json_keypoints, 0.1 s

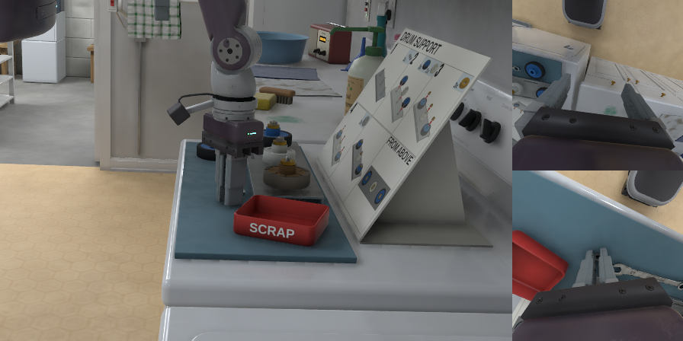R 454 -350 23, 0 0 -100, -47 88 0, 12. L 355 184 252, 1 0 -100, 0 100 0, 94. Base. Camera 325 -1399 370, 15 95 -28, 99 -14 6
{"right": {"points": [454.0, -349.9, 142.9, 462.0, -364.2, 22.9, 446.9, -336.0, 22.8]}, "left": {"points": [354.4, 184.3, 371.9, 355.0, 241.1, 251.8, 355.0, 127.1, 252.0]}, "base": [0.0, 0.0, 0.000]}

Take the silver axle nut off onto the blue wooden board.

{"right": {"points": [453.7, -350.2, 141.8, 467.8, -375.9, 21.9, 440.3, -324.9, 21.7]}, "left": {"points": [354.9, 184.2, 371.8, 355.5, 241.0, 251.7, 355.5, 127.0, 251.9]}, "base": [0.1, -0.1, 0.000]}
